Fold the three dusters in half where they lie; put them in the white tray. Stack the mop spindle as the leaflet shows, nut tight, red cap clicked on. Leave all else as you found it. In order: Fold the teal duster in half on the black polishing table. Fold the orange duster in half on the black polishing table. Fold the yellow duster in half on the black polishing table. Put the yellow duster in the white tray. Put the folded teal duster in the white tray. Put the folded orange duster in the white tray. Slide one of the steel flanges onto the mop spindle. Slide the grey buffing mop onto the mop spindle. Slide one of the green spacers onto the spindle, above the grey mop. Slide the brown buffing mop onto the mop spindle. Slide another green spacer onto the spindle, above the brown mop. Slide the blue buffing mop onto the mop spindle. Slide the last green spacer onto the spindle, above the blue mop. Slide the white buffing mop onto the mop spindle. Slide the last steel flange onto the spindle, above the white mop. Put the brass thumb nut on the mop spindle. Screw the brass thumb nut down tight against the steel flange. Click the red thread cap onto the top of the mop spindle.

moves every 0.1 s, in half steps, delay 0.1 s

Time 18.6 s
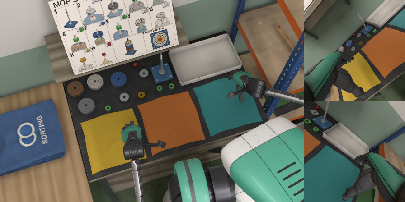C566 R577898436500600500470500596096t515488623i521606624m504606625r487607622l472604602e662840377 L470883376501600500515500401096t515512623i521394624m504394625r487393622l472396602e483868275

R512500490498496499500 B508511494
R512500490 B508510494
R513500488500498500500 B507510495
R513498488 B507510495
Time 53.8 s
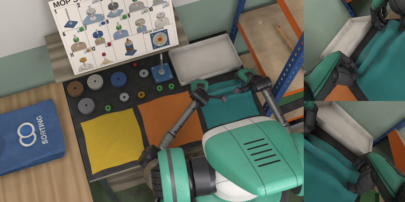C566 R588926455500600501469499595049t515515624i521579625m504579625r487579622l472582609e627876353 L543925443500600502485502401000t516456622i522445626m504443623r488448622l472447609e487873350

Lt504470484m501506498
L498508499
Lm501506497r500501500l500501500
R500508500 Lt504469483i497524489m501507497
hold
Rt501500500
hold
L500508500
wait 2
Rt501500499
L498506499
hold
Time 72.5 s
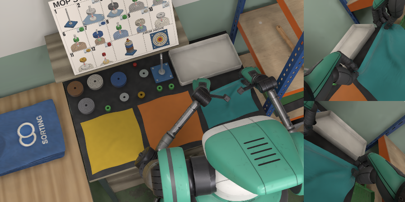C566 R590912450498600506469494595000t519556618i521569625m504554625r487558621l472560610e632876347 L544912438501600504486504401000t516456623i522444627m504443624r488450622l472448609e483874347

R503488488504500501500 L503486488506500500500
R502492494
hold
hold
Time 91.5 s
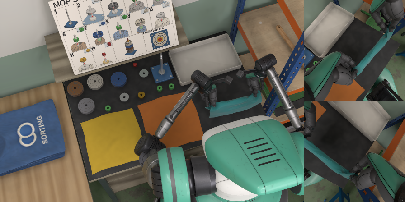C566 R595898430517582445475557578000t515538622i522550626m505551624r487547622l473549610e630869366 L551897416518582445484448416000t517448618i521437625m504440624r487442622l472413610e484867360

R497522503504498501500 L498522506
R498524506 L497524505503500503500
R498524508504500501500 L498524506
R495524509504500501500 L498524508504500501500
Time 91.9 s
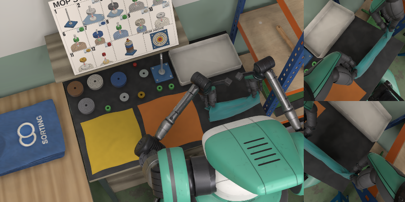C566 R595903431517583447474556579000t515538622i522550626m505551624r487547622l473549610e630869365 L551902418517583447484449415000t517448618i521437625m504440624r487442622l472413610e484867359

R495524509504500501500 L497524510504500501500
R497522512506500502500 L495524511506500502500
R496522514506500502500 L495524511506500502500
R494524515506500502500 L494524513505500503500
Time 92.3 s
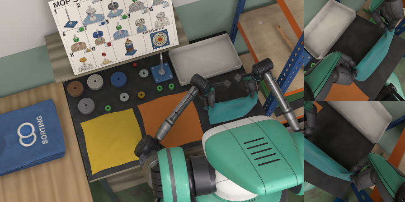C566 R594908434516585450474553581000t515538622i522550626m505551624r487547622l473549610e630870365 L550908420516585450485452414000t517448618i521437625m504440624r487442622l472413610e484868358

R494522515508500502500 L496522515506500502500
R495522517508500502500 L495520517508500502500
R495522519508500502500 L495520517508500502500
R492520521508500502500 L493520519508498502500
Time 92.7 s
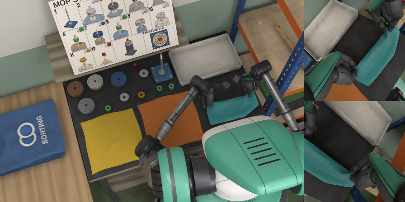C566 R593914438515588454473548583000t515538622i522550626m505551624r487547622l473549610e628870365 L549912424514587454485456412000t517448618i521437625m504440624r487442622l472413610e484868358

R492518521507500504500 L493520519508498502500
R493516519507500504500 L493518519508500502500
R493514519508500502500 L495516519508500502500
R495514519508500502500 L495516517507500504500
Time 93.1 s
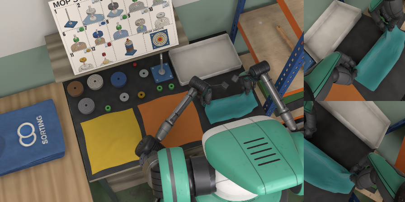C566 R591917442513590459472543586000t515538622i522550626m505551624r487547622l473549610e627870365 L547917428513590458486460409000t517448618i521437625m504440624r487442622l472413610e485868358

R495514519508500502500m500490495 L493514517508500502500
R495514519508500502500 L493512517508500502500
R493512519510500503500 L493514517508500502500
R493510517508500502500 L495512517508500502500
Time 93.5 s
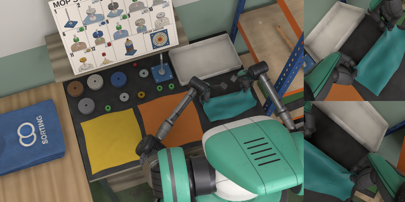C566 R590920447512593464472538588000t515538622i522550626m506551625r487547622l473549610e626870366 L546920432512592463487465407000t517448618i521437625m504440624r487442622l472413610e485867359

R493510517508500502500 L494510515508500502500
R493508517508500502500m499490495 L494508515508500502500
R494506515506500502500 L494508513507500504500
R496504514506500502500 L496506514506500502500
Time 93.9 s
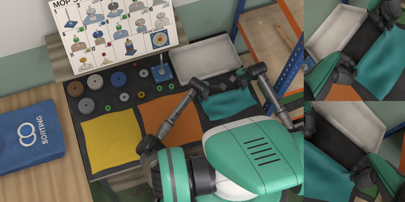C566 R588923450510594469471533590000t515538622i522550626m505551625r487547622l473549610e624870367 L545922436510594468487470406000t517448618i521437625m504440624r487442622l472413610e485867359

R496504514506500502500t505531484 L497506512506498502500
R497504510 L497504510
R499500504502500501500
hold
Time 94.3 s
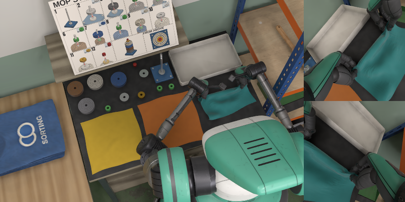C566 R588923452510595471471531591000t515538622i522550626m505551625r487547622l473549610e624870367 L544923438509595471488472405000t517448618i521437625m504440624r487442622l472413610e486867360

hold
R498498506503500503500 L497498505504500501500
R496496514507500504500 L494496513506500502500
R495496519510500503500 L493494517510500503500
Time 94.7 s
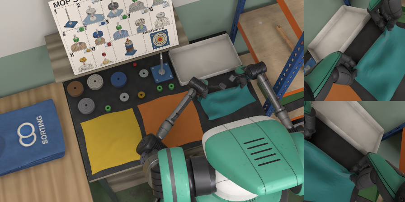C566 R587923454508596474470528591000t515538622i522550626m505551625r487547622l473549610e624870367 L544922439509596473488474404000t517448618i521437625m504440624r487442622l472413610e486867360

R492496521510500503500 L492494521511502505500
R492496521511500505500 L492496521511500505500
R494498523513500506500 L492498521514500504500
R494502521514500504500 L493502519514500504500
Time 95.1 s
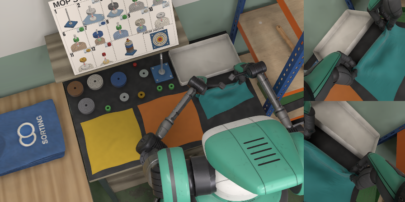C566 R586923459505598482470519593000t515538622i522550626m505551625r487547622l473549610e623870367 L542922444506598481488482402000t517448618i521437625m504440624r487442622l472413610e485866360

R493502519512500503500 L493504519512500503500t502482490
R493504517510500503500 L493504517512500503500
R496502515510500503500 L496502514510500503500i499521492m501507497
R498502508 L498502508
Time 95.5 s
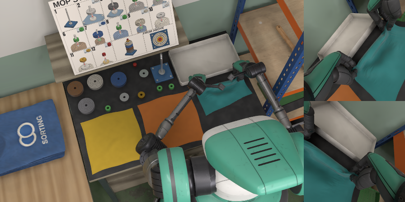C566 R584923463503599489469511595000t515538622i522550626m505551625r487547622l473549610e622870367 L541923448504599489489490401000t517448618i521437626m504440625r487442622l472414610e485867360

L498500506502500501500i499522492r500501500
hold
Lm500508496
hold
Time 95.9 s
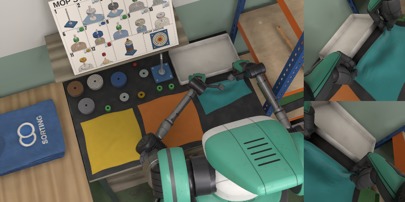C566 R584923463503599490469510595000t515538622i522550626m505551625r487547622l473549610e622870367 L541923448503599490489490401000t517448619i521437626m504440625r487443622l472413610e485866360

Lt501488494i499518493m500506497
Lt500496498i499514495m500503498r500501500l500497499
Rt505530485i497477488 Lt500499500i500511497m500502499
R500498500498500499500t503521492i498487494m500497498r500505500l499505500 L501500498498496501500t499505502i500507497m500500499r500498500l500499500
R500498500494500498500t501503499i499504499m499509500r500510500l498511501 L501500496496494501500t498517505i500500499m500496500r500492500l501511501
R499496502494500498500t501489502i499515501m500512500r500519500l499519501 L501498498496496499500t498523505i500495500m500493501r500489500l502514500
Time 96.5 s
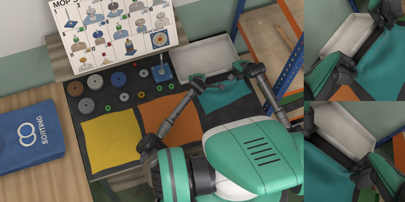C566 R584923463504599488469512594000t515539622i522552626m504554625r487552622l472554610e622870368 L541923448503599489491489401001t516455621i521439625m504438624r487440622l472416610e486866360

R499494504494500498500t501485502i499517499m500514500r500514500l500514500 L501498498496496499500t499521503i500492501m500493501r500491500l501513499
R498492506494500498500t500485502i500514499m500511500r501509500l501507499 L500494500494498498500t500511501
R497490505496500499500t500494501i500506500m500506501r500505500l501505499 L499490502494500498500i500498500l499503499
R497488505496500499500t500499500i500501500r500503500 L499488504496500499500
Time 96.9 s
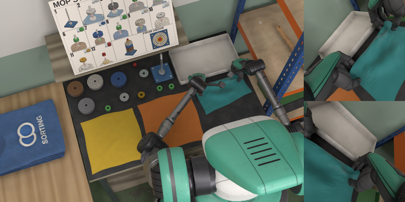C566 R584922464504599484470516594029t515524624i521569625m504567624r488567622l472568610e621868370 L541921448504599485492485401028t515475624i521431626m504432625r487431622l473429609e486866361

R498486506t500501500 L499486504496500499500
R499484504500500500500 L499482504498500499500
R499482502502500501500 L499480502502500501500e492494506
R500480500504500501500 L499480502504500501500
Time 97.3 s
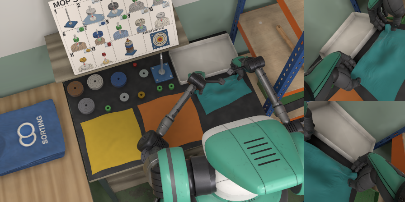C566 R584919465505599484470517594028t515525624i521568625m504569626r487569622l472571609e621868372 L541918449505599484492484401028t515475624i521432625m504432625r487431622l472430609e486865363

R500478500504500501500 L500478500504500501500
R500480500504500501500 L500478500504500501500
R500480500504500501500 L500480500506500502500
R501482498506500502500 L500482500506500502500
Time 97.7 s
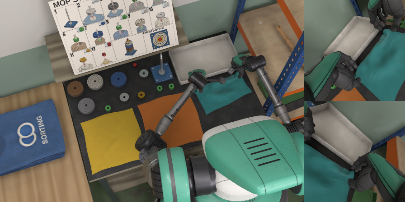C566 R584914465504599487470514594028t515525624i521568625m504569626r487569622l472571609e622868371 L541914449504599488493488401028t515475624i521432625m504432625r487431622l472430609e484864362

R500482500506500502500 L501484498504500501500
R501488498506500502500 L502486499504500501500
R501490496 L503490497505500503500
R502492494504500501500 L503492495505500503500
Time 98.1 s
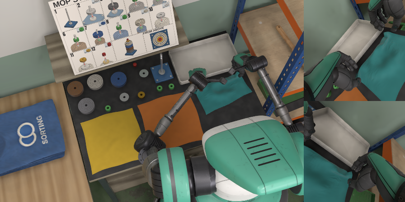C566 R584912465503600491469510595028t515525624i521568625m504569626r487569622l472571609e623869369 L541911449502600491493491401028t515475624i521432625m504432625r487431622l472430609e483865362

R502492492506500502500 L504492493506500502500
R503494488506500502500 L505494489
R504494486506500502500 L506494487504500501500
R504494486505500503500 L507494488506500502500
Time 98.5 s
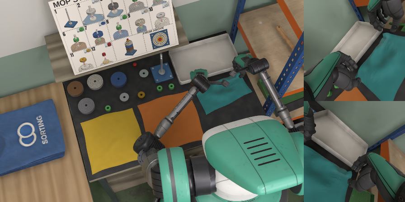C566 R584910463502600495469505595028t515525624i521568625m504569626r487569622l472571609e625871366 L542910447502600495493495400028t515475624i521432625m504432625r487431622l472430609e483866360

R504496486503500503500 L508496486506500502500
R504498486504500501500 L508498486504500501500
R504498486504500501500 L506498487503500503500
R503498488504500501500 L506498487503500503500
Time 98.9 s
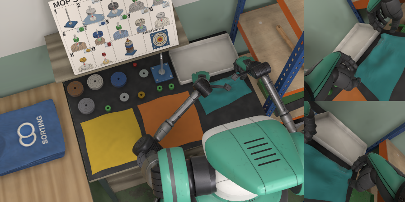C566 R585910460500600498469502595028t515525624i521568625m504569626r487569622l472571609e627872362 L544909444500600498493498400028t515475624i521432625m504432625r487431622l472430609e482867358

R503498488504500501500 L505498489504500501500
hold
R501500498 L501500498
hold
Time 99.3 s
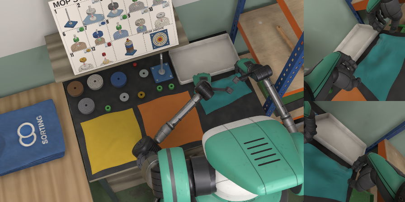C566 R586909459500600500469500595028t515525624i521568625m504569626r487569622l472571609e629873360 L544909442500600500493500400028t515475624i521432625m504432625r487431622l472430609e482868357

hold
R502506494502500501500 L502504492502500501500
R503510488504500501500 L507508483504500501500
R507516483504500501500 L509514475504500501500
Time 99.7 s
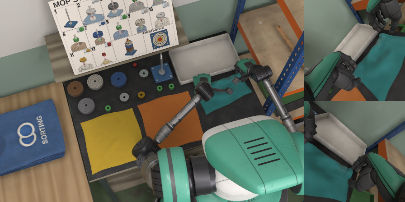C566 R586911458500600501469499595028t515525624i521568625m504569626r487569622l472571609e629873358 L545910441500600501493501400028t515475624i521432625m504432625r487431622l472430609e481868356

R507518483506500502500 L509518473506500502500
R506524485506500502500 L507522475506500502500
R506526485506500502500 L507524475506500502500
R506528487505500503500 L508526477505500503500e495506486
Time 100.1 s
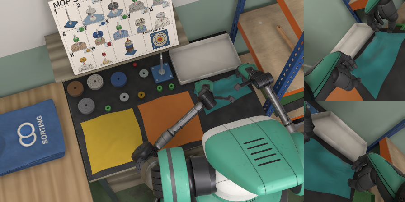C566 R587916455498600505469494595028t515525624i521568625m504569626r487569622l472571609e631875353 L546914436498600506493505400028t515475624i521432625m504432625r487431622l472430609e481871351

R505528489505500503500 L508528479
R505530491504500501500 L504528485504500501500
R505528491504500501500 L504530486504500501500
R502526492 L503530488504500501500
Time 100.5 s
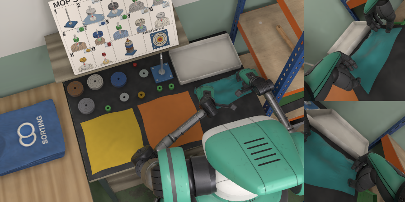C566 R588922452497600509469491595028t515525624i521568625m504569626r487569622l472571609e632876348 L548921432497600509492508401028t515475624i521432625m504432625r487431622l472430609e480872349

R503520497502500501500 L503524490
R501512498 L501514496502500501500
L501504498
hold
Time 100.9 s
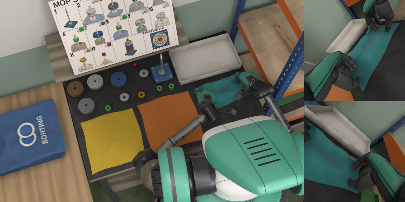C566 R588925452497599509469490595028t515525624i521568625m504569626r487569622l472571609e632876347 L548924431497599510492510401028t515475624i521432625m504432625r487431622l472430609e481873347

hold
R500500500 L500500500
R500502500 L500502500
R500502500 L500502500
R500502500 L500504500
R500504500 L499504502
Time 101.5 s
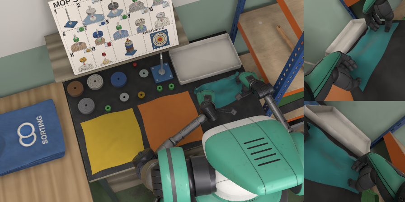C566 R588925452497599509469490595028t515525624i521568625m504569626r487569622l472571609e632876347 L548924431497599510492510401028t515475624i521432625m504432625r487431622l472430609e481873347

L499504502
L500504500
L500504500
hold
hold
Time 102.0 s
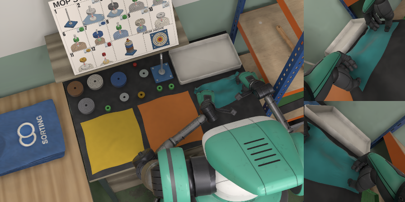C566 R588925452497599509469490595028t515525624i521568625m504569626r487569622l472571609e632876347 L548925431497599510492510401028t515475624i521432625m504432625r487431622l472430609e481873347

hold
R502502494 L501504496
R503504488 L502502492t500500501
R506504485 L503504488
R507504481t500498501 L504504485t501502501
R506504477t500496501 L505504481
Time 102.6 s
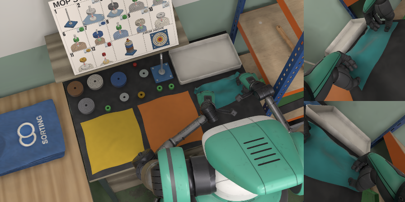C566 R589925450497599510469490595025t515528624i521568625m504569626r487569622l472571609e633877345 L548925430497599510492510401024t514471624i521432625m504432625r487431622l472430609e481874346

R509504475 L505504481t502506501
R509504475t500495501 L505506481t502507501
R509504475t500494501 L506506479
R507506473 L506506477t502509501
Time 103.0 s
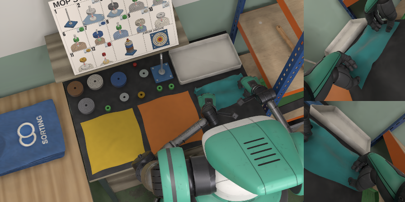C566 R590925445497599510469490595025t515529624i521568625m504569626r487569622l472571609e635877340 L549925426497599510493510401023t514470624i521432625m504432625r487431622l472430609e481875344

R508506471t499493501 L507506475
R510506472t499492502 L507506475t502510502
R510506472t500490502 L507506475t502510502
R510508470 L506506477t502511502
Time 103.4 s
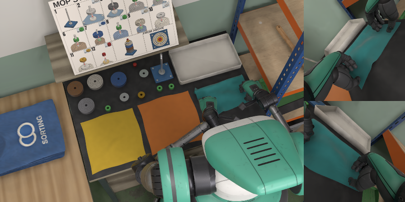C566 R592926440496599510469489595024t515529624i521568625m504569626r487569622l472571609e638876335 L551925422497599510492510401025t515472624i521432625m504432625r487431622l472430609e480875342

R510508470500500500500t500489502 L506508477
R510508470t500488502 L509508475t502511502
R508508469t499487502 L509508475t502512502
R510508472t499486501 L507506475
